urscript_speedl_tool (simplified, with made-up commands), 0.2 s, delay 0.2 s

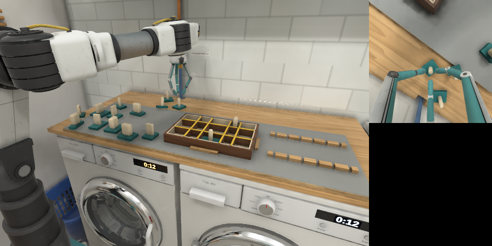R -33 336 1090, 0 100 -1, -96 0 29, 31, tips 0 -22 200, 19 10 199, -19 11 200. Base. Camera 427, -1 43 90, 100 2 0

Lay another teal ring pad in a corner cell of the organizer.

speedl(in_tool([0.001, -0.002, 0.000, 0.00, 0.00, 0.00]), a=5)
rq_move(210)
set_thumb([0.000, 0.000, 0.000])
set_index([0.000, 0.000, 0.000])
set_middle([0.000, 0.000, 0.000])
set_base([0.000, 0.000, 0.00])
